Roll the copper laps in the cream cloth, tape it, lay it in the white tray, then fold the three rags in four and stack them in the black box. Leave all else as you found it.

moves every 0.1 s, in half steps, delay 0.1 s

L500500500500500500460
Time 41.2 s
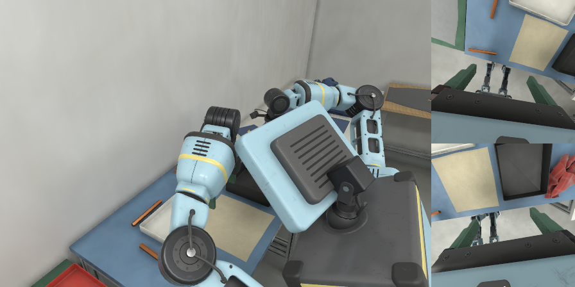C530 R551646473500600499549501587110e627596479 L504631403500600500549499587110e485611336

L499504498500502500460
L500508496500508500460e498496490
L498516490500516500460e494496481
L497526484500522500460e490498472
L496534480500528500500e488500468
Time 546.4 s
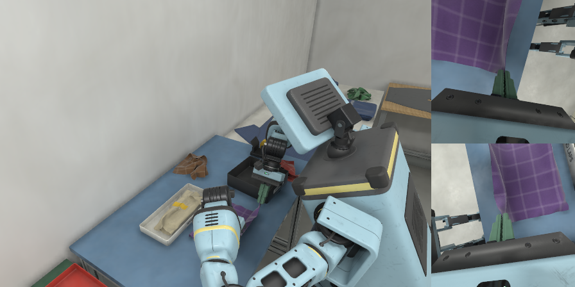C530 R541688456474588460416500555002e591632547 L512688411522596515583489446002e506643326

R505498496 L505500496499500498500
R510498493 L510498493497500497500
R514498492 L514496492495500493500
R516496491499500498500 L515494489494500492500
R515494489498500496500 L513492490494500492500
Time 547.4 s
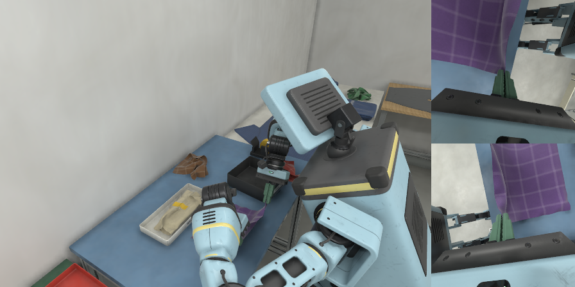C530 R546685453479588457416507555002e590632547 L517685407531595508582477447002e505643326

Re501492497
hold
hold
hold
hold
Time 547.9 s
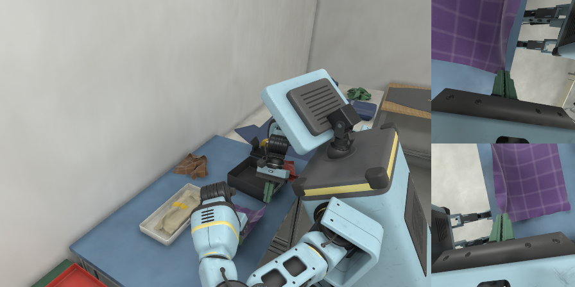C530 R547684452481588456416509554002e591631547 L517685407533594507581476447002e506642326

R495498504499500498500 L495498504
R488496507500500496500 L488494507497500499500
R480492515499500494500 L478490514495500498500
R472488521499500492500 L469486520495500498500
R466486523498500490500 L464486522494502496500
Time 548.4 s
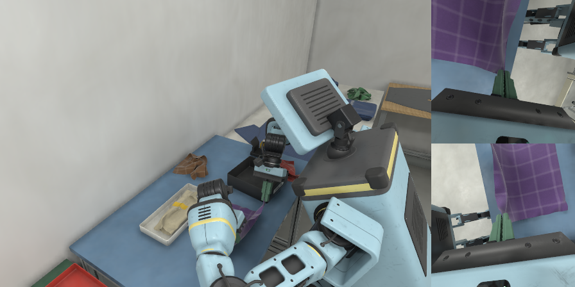C530 R544683454483588456417511554002e591632547 L514683409534594506581474447002e504641329

R465488524497498488500 L462488523494502496500
R464492527496498486500 L463494525494500496500
R464498527496500486500 L463498525494500496500
R463502525498500486500 L461500526496500495500
R463504525498498486500 L461504526498500494500
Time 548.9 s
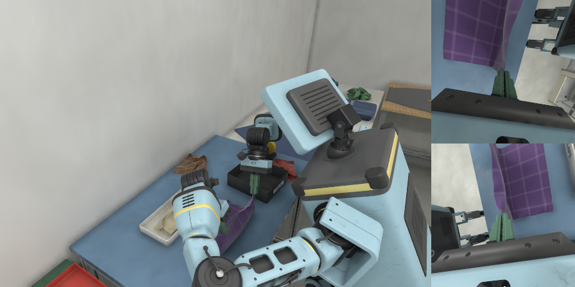C530 R534681461494588453418523553002e588636546 L504681415538593500579468448002e498639340

R465510524496498486500e480508485 L463510525495500493500
R465514524496498486500e480514485 L465514524495500493500
R466518523498498486500e477520482 L465516524496500495500
R466522523498498486500e476522480 L466520521496500495500
R467524521496498486500e475520478 L466522521496500495500
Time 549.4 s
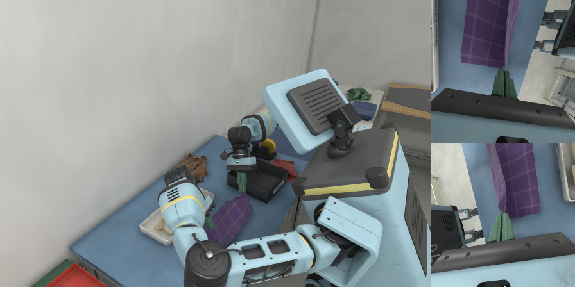C530 R525683467507587451421535551002e583640541 L494684422543590497577461450002e493640350

R469528520496498486500e477520477 L468526522498500494500
R472532521499498487500 L472532521498500496500
R473534518500498489500 L473534518497500497500
R476536515501498491500 L476534515
R480534513501498491500 L478532514499500498500
